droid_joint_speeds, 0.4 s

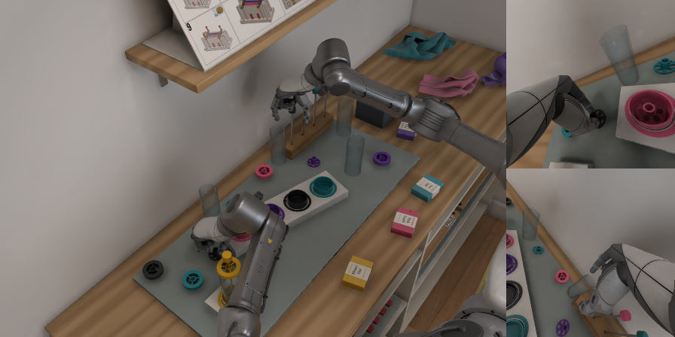R joints 68 40 -30 92 56 -93 28, 760 -177 215, 0 -1 -100, 93 36 0, 43, tips 12 10 134, 17 91 135, 7 47 80, -11 43 71. L joints 64 52 -61 108 43 -90 86, 714 216 58, 0 0 -100, -94 -35 0, 2, tips 16 -36 134, 17 -62 135, 7 -48 74, -11 -44 66. Torso joints 646. Base. Camera 92 701 1084, 50 -52 -69, -76 -64 -6

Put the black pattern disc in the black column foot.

[0.00, 0.00, 0.00, 0.00, 0.00, 0.00, 0.00, 0.59, 0.000, 0.000, 0.000, 0.000, 0.000, 0.000, 0.000, 0.000, 0.000, 0.000, 0.000, 0.000, 0.04, 0.01, 0.03, 0.01, 0.05, -0.04, -0.02, 0.99, 0.000, 0.000, 0.000, 0.000, 0.000, 0.000, 0.000, -0.001, -0.011, 0.000, -0.003, -0.010, 0.000, 0.000, 0.000, 0.000]
